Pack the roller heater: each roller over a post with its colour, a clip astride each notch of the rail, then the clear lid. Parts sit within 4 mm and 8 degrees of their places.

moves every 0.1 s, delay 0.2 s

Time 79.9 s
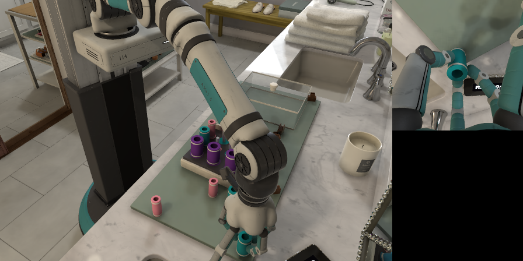C538 R528652346500600500589500454026t500479646i610464632m512517646r488517646l388464629e480549427

R499482506500499499500t500513493i494502505m492488493l506502505
R498468513500499500500i494502505l506502505
R498463526500498500500l506502504
R498467539500498500500l506502504
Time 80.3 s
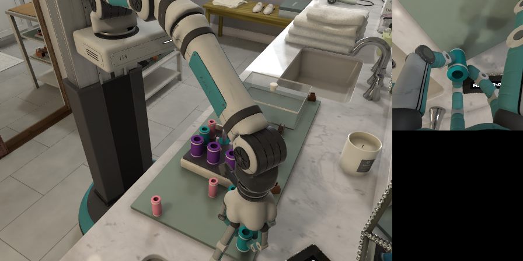C538 R528645349500600500590500456024t500481645i603467638m512517646r488516646l395466636e479541429

R498473546500497500500l506502504
R497478549500497501500l507502504
R497481550501497501500
R497482550501497500500m493488493l507502504
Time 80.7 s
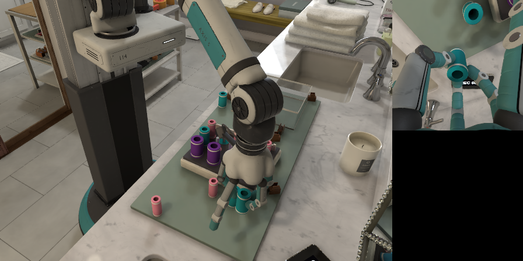C538 R527633368500600499592500460024t500481645i600467640m512517646r488516646l403468641e477518441

R497483550501497500500l506502503
R497483550501497500500
R497484550500497500500
R497487551500497500500
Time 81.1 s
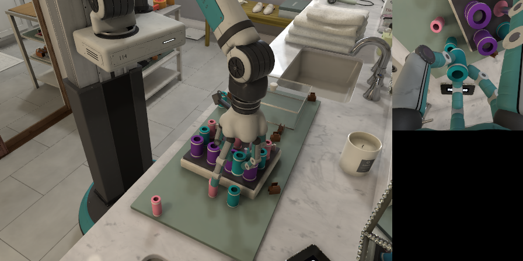C538 R527627387500600500593500464024t500481645i600467640m512517646r488516646l409470644e475506451

R497494551501497500500
R497502547501497500500
R498512532501498500500
R499517516501499500500
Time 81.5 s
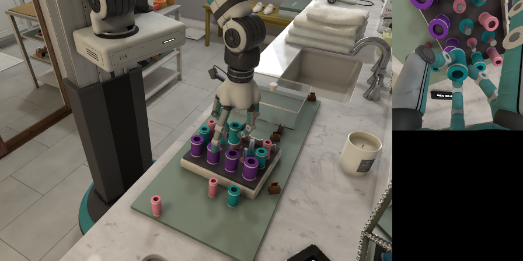C538 R526623410500600499595499468024t500481645i600467640m512516646r488516646l411471645e471495464

R498513506
hold
hold
hold
